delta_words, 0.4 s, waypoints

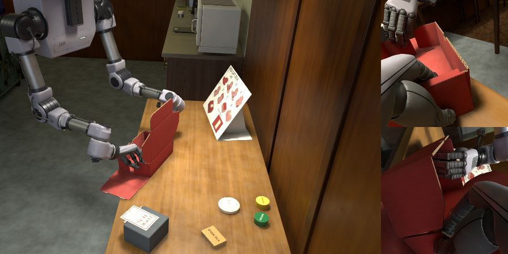R -179 926 1303, 62 79 -3, 32 -22 92, 0, tips 14 37 124, 20 47 125, 5 52 124, -12 56 122, -28 49 109. L -144 954 1553, -33 94 4, 35 8 93, 8, tips 16 -42 124, 22 -62 124, 5 -68 125, -12 -64 121, -33 -73 109. Base. Camera 1763, 2 49 87, 100 -5 0

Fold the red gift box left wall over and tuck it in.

R left 1 tipaway 0t507528488i498479488m500494497r501495498l500500500 L left 10 down 1 near 9 tipaway 2 ccw 3 tipleft 4 close 8t502492497i500502500m500499499r500501500l499500500 B500500500
